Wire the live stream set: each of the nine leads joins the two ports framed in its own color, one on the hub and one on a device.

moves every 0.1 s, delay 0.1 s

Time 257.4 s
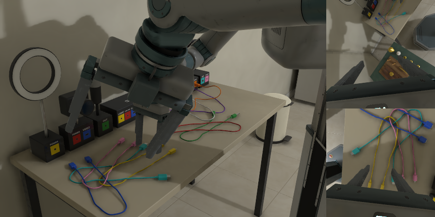C524 R489654508492599491424500565082e543586583 L479569373457585531590542508128e571497296

L494527500508497504500e515565500
R501500501 L494534502507497502500e508567505
R501500501 L495541506505499499500e502568508
L497548510503501496500
L498551517502503493500
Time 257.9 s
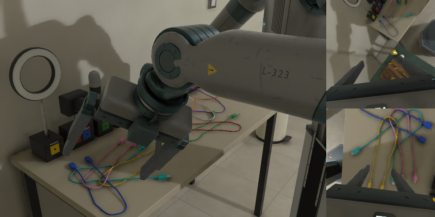C524 R488654508492599491424500565082e543585584 L477581373453579538588545515128e577524296

L498551525500506492500
L498549534500509492500e471561524
L498546542499511493500e465555527
L498543548498513493500e460549530
L498538553498515494500e456545533
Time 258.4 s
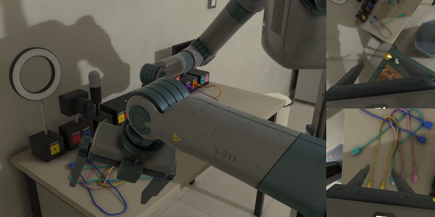C524 R488654508492599491424500565082e543585584 L475603383465583543593536507128e568551305

L498533557497517494500e452540536
L498529559496519495500e449535538
L498524560495520496500e446528540
L498520558494520497500e445522541
L499516556493521498500e445516541
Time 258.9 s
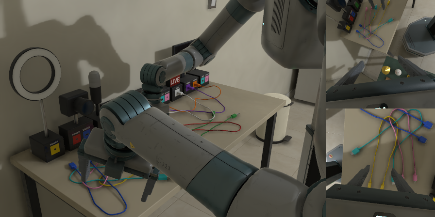C524 R488654508492599491424500565082e543585584 L474618406484587546594527482128e549567320

L500512553492521498500e446511542
L500509550491521499500e447506542
L499505546490521500500e449501542
L499503542490520501500e452497541
L498501537490519502500e455493540
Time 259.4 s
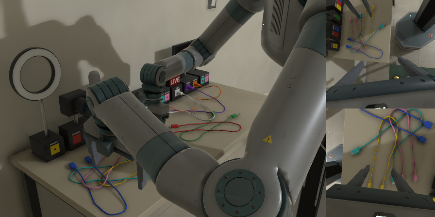C524 R488654508492599491424500565082e543585584 L474624429499593538585521451128e527572337

L498500533489518502500e458491538
L498499528489518503500e461488537
L497497525489517503500e464487535
L497496521489515503500e468486533
L496495517490514503500e471486531
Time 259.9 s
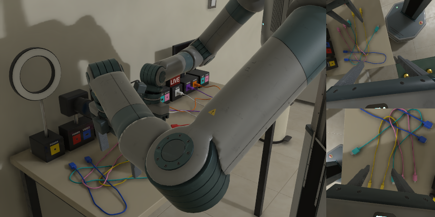C524 R488654508492599491424500565082e543585584 L473624442504597522567514427128e510568353

L496495514490512503500e475486528
L496495511491511503500e478486525
L496495509492509503500e481487522
L497495507493508503500e484488519
L497495506494507502500e487490516
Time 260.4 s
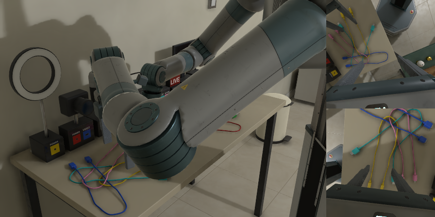C524 R488654508492599491424500565082e543585584 L471622449503600507553505415128e499562364

L498495504495506502500e489491513
L498497503
L499497502498502501500
hold
hold
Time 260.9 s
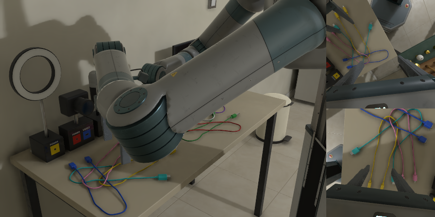C524 R488654508492599491424500565082e543585584 L469621451500600501546500411128e495559369

hold
L496507503500501500460
L490516509500501500460
L481529516500500500460
L474538522500500501460
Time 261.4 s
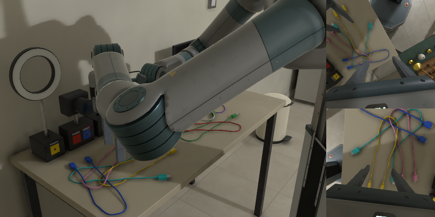C524 R489654508492599491424500565082e543585584 L467624452501600500545500411088e495559371

L468547526500500501460
L465552529500501501467
L468552527
L473548523
L482539515
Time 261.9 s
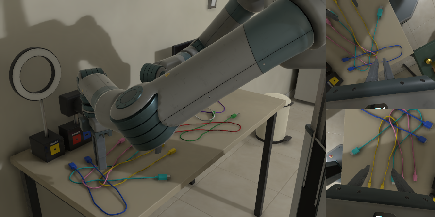C524 R488654508492599491424500565082e543585584 L455642463501600499545499411017e494565388

L490530508
L496518503
L499508500
hold
hold
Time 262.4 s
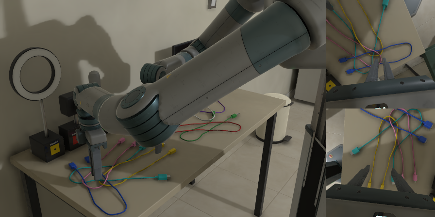C524 R488654508492599491424500565082e543585584 L450655467500600500545499411017e495568397

hold
R501506499500500500497 L499506498500502500496
R502513498 L498513496501505500500
R503520497 L498520495501507500500
R502522497 L498522495501506501500
R502521497 L499521497500504501500
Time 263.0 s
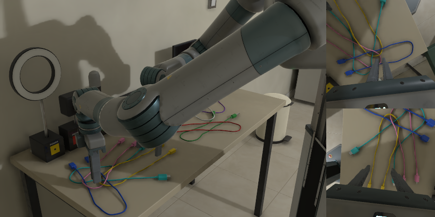C524 R489658508493599490424501565079e544586583 L449658466500600500541500409013e496569398

R502518499 L500518498
R502512499 L501512499
R501507500 L501507499
hold
hold
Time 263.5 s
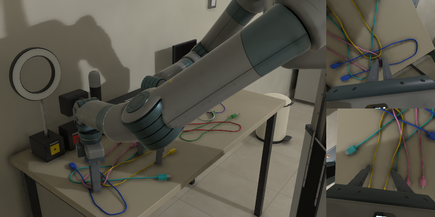C524 R489665507493599490424501565079e545589581 L449665466500600500538500407013e498572400

hold
R500500499500500500497 L501499499500500500497
hold
R501500499500500500497 L501499499500500500497
hold
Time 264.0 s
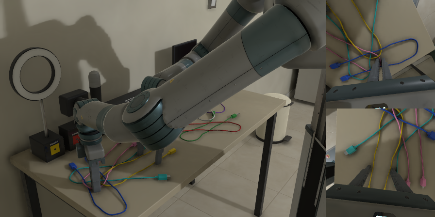C524 R489665507492599490424500565076e545589581 L449666465500600500538500407009e498572400

R501499499500499500497 L500499499501500500497
hold
R501499499500500500497
L501499499
R501500499500500500497
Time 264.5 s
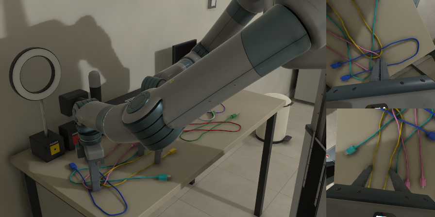C524 R489665507492599491423500564068e545589581 L449666466500600501538501407002e498572400

L501499499500500500506
R501500499500500500497
L501499499500500500506
R501499499500500500497
hold
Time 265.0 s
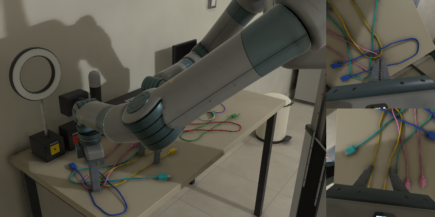C524 R489665507492599491424500565062e545589581 L449666465500600501538501407003e498572400

R502499499500500499497
hold
R501500499500500500497
hold
R501500499500500500497
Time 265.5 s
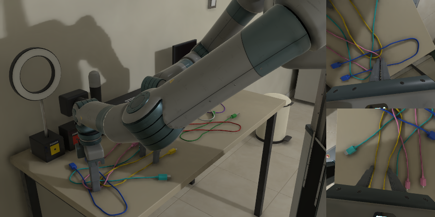C524 R489665507492599490424500565053e545589581 L449666465500600501538501407003e498572400

hold
R501499499500500500497
hold
R501500499500500500497
hold
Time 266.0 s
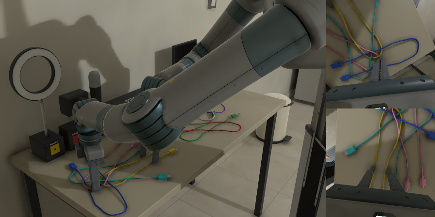C524 R489665507492599490424500565047e545589581 L449666465500600501538501407003e498572400

R501499499500500500497
hold
R501500499500500500497
hold
R501500500500500500497
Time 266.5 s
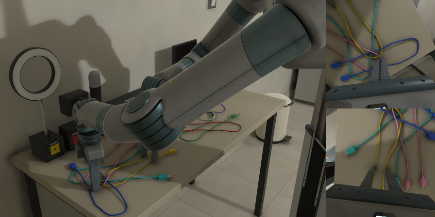C524 R489665507492599490424500565039e545589581 L449666465500600501538501407003e498572400

hold
R501499499500500499497
hold
R501499499501500500497
hold
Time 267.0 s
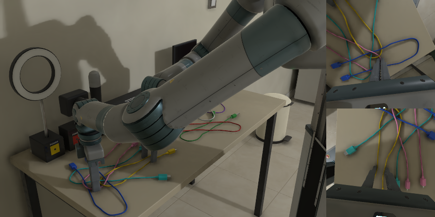C524 R489665507492599490424500565033e545589581 L449666465500600501538501407003e498572400

R501500499500500500497
hold
R501500499500500500497
hold
R501499499500500500497
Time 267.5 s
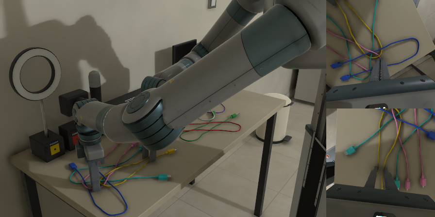C524 R489665507492599491424500565025e545589581 L449666465500600501538501407003e498572400

hold
R501500499500500500497
R501500500
R501500500500500500497
hold
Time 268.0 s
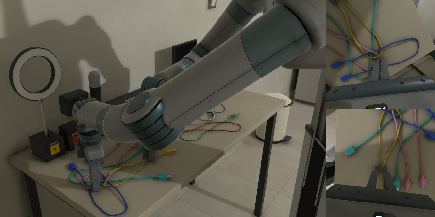C524 R489665507492599491424500565019e545589581 L449666465500600501538501407003e498572400

R501499499500500500497
hold
R502500499501500500497
hold
R501499499500500500497
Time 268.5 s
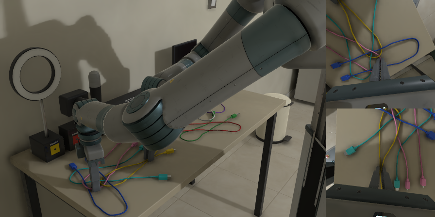C524 R489665507492599491424500565010e545589581 L449666465500600501538501407003e498572400

hold
hold
hold
R501500500500500500497
hold
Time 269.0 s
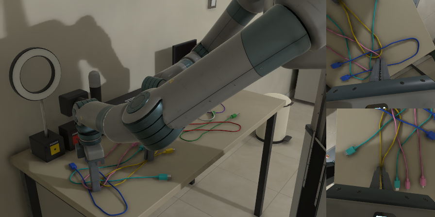C524 R489665507492599490424500565007e545589581 L449666465500600501538501407003e498572400

hold
L498496493500499500500
L495493487500498500500
R501499499501500499506 L490492477500495500500
L486493470500492500500
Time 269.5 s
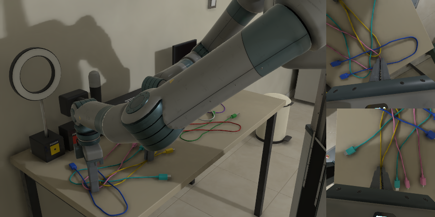C524 R489665507492599490424500565006e546589581 L448665463500600501539501408003e498572399

R501499499501500500506 L482495463500488500500
R501500499500500500500 L480496459499485501500
L480498457499483501500
L480498456499483501500
L481500459500485500500
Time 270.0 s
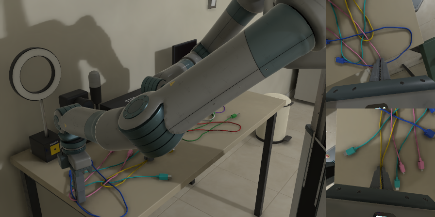C524 R489665507492599491424500565007e545589581 L440663448500600500556500417003e497570391

L483501463500488500500
L487502471500492500500
L490503478500496500517
L494503486
hold
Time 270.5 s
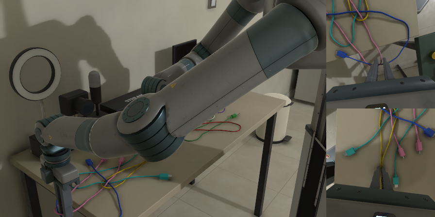C524 R489665507492599491424500565007e545589581 L433664435500600500567500425020e497569386

L500500497
hold
L501498499
L501495499
L502486501e496493496
L504477505499499501500e495490493
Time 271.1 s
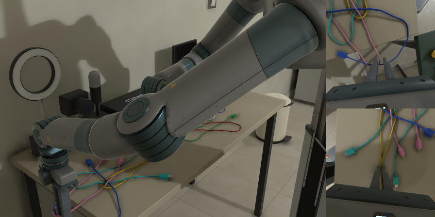C524 R489665507492599491424500565007e545589581 L432664434500600500567500425020e497569385

L511473517500496500500
L519475531500493500500
L527482545500488500500
L532489553500485500500
L532495553500485500500
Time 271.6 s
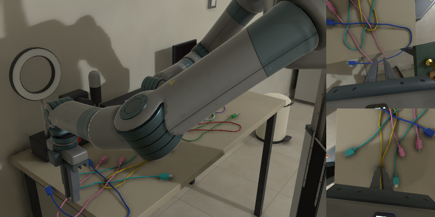C524 R489665507492599491424500565007e545589581 L439655444499600500573500432020e496567384

L529498548500487500500
L524500538500491500500
L518500529500494499500
L511499517
L506499508
